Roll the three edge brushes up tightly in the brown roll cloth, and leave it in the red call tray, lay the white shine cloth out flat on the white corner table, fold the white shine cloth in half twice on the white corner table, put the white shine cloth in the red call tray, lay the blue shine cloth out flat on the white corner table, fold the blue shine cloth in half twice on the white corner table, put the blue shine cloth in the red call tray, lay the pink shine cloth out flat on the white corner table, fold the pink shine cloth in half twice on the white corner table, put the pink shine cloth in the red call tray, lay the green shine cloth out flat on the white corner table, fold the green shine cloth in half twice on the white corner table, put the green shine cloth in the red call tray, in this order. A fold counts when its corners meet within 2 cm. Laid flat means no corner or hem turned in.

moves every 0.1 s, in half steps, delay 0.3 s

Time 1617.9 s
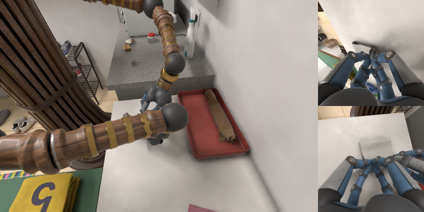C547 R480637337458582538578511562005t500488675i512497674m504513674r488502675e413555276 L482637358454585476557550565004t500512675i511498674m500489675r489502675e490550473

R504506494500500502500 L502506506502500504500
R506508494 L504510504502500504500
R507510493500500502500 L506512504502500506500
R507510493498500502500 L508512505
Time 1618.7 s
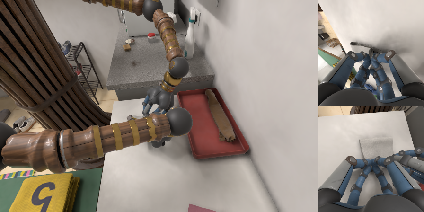C547 R482640336456581539578513561005t500488675i512497674m504513674r488502675e416557279 L484640357449583477555552565004t500512675i511497674m500489675r489502675e489554470

R510502495 L509504507
L504502506500500500500
R502498494
hold
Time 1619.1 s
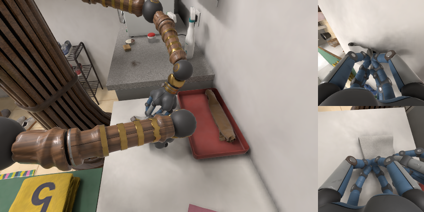C547 R485641336455581539578514561005t500488675i512497674m504513674r488502675e418558282 L486641357448582477554552566004t500512675i511497674m500489675r489502675e489554468

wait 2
R500494494500498500500 L501494508t500489493i482503488m500520487r519498488
R500488494 L501490508i483503489m500519488r518498488
R497488492500498498500t500507495i488503492m496487492r514498491 L501490508t500494496i489503493m500513492r512498492
R497490492t500498501i500503500m496499500r501498500 L499492510t500503501i501503500m500500499r499498500
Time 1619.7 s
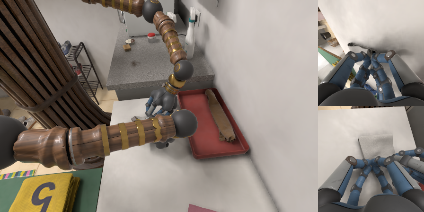C547 R485641336455581539578513561005t500488675i512497674m504513674r488502675e418557282 L486641357448582477554553566004t500512675i511497674m500489675r489502675e489554469

R497492490t500492503i509502504m496508504r492498503 L497496510t500509503i510503504m500491503r491498503
Rt500491504i510502505m496509504r490497504 L497498508t500510503i511503504m501490503r490498503
Ri509501504m496509504r490499504 L498498504t500508503i511502504m501490503r490499503
Rt500497501m499504502r495500502 L500498502t500503501i504500502m500496502r496500502
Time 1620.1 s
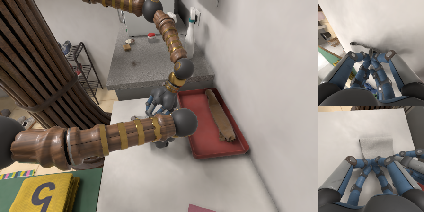C547 R485639335455581538577513562008t500487675i513499675m504514676r487501675e418557281 L486639358448582477554553566008t500514676i512498675m499487676r487502676e489554470

R502500500500500498500i501500500m500501500r499500500 L502498502500500498500
R504500500500500494500 L504498502500500496500t500499500m500501500r501500500
R508498499499500490500e502490498 L506498502499500492500
R510496501499500488500m500499500e504490498 L508498501499500488500
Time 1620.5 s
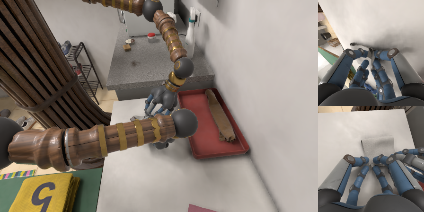C547 R485639334456581538577513562025t500478679i522500679m500523680r477500679e418556281 L487639359448582477554552566026t500523679i523500679m500477679r477500679e489553470

R510496501499500486500 L512498501499500486500
R510500501499500486500 L512498501499500486500
R512500499499500486500 L512498501499500486500
R512498499499500486500 L512498501499500486500
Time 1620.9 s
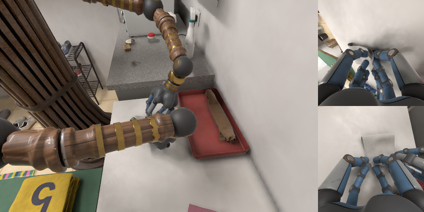C547 R487639334462584538578508562024t500478679i522500679m500522679r478500679e416555278 L489640359453586477558549566025t500522679i522500679m500478679r478500679e490551471

R512498501499500488500 L512498501499500488500
R514498501501500490500 L512500501499500490500e502488498
R514498501501500490500 L514500501497500490500
R516498501499500490500 L514498501497500490500
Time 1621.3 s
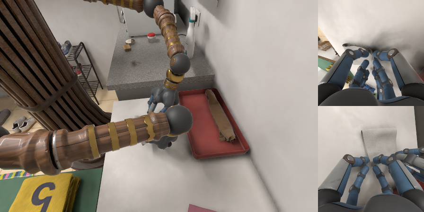C547 R491640334470588537578500562024t500478679i522500679m500522679r478500679e414555276 L492640359462590477562543565024t500522679i522500679m500478679r478500679e491548472

R514498501499500492500 L514498503499500492500
R512498499499502492500 L512498503499500492500
R508500497499500492500 L510500501499500492500
R504498498498500494500t500499500i501500500m500501500r499500500 L506498502502500494500t500501500i501500500m500499500r499500500
